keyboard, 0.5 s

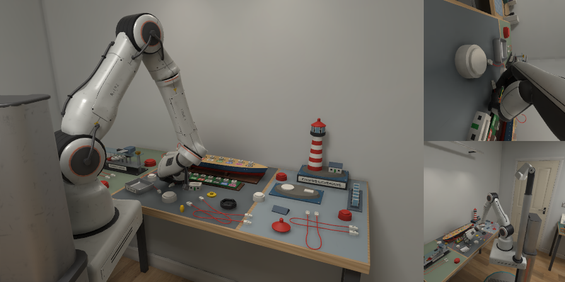R -153 529 1152, 20 73 65, -96 0 29, 0, tips 25 59 153, 27 75 155, 9 63 93, -14 59 84, -31 57 78. Base. Camera 534, -1 29 96, 100 2 0

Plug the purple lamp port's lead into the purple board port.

> z12 thumb -1 -11 2 index -2 11 2 middle 0 0 7 ring 0 -2 5 little -1 0 0
